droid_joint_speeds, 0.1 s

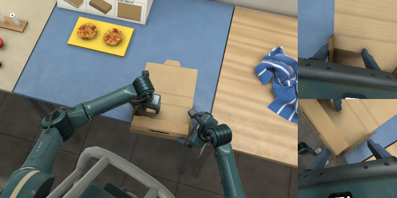R joints 18 22 -24 107 -137 84 -41, 468 -112 51, 30 44 -84, 93 -33 16, 109. L joints 54 15 -65 73 -130 91 50, 515 71 15, 5 1 -100, 0 -100 -1, 84. Torso joints 480. Base. Camera 67 -105 1184, 38 14 -91, 28 -96 -3

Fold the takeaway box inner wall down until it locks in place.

[-0.22, 0.07, -0.11, 0.36, -0.49, -0.33, 0.06, 0.02, 0.00, 0.00, 0.00, 0.00, 0.00, 0.00, 0.00, 0.24, 0.000, 0.000, 0.000, 0.00]
